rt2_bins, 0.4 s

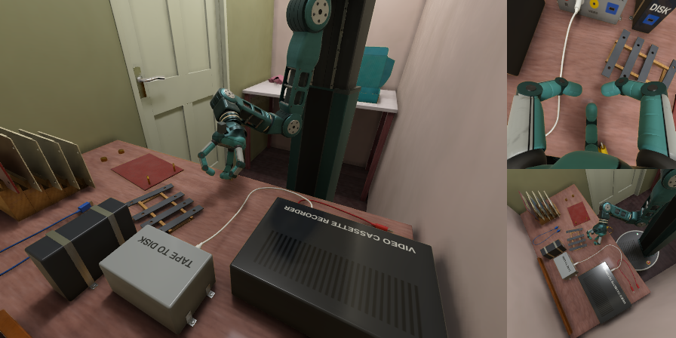R 475 27 85, 58 24 -78, 10 -97 -23, 32, tips 0 -24 136, 21 12 136, -21 12 136. Base. Camera 792 462 438, -62 -59 -52, -70 72 1

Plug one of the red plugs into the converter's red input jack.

0 96 96 119 158 164 96 199 128 128 128 128 128 128 128 128 128 128 128 128
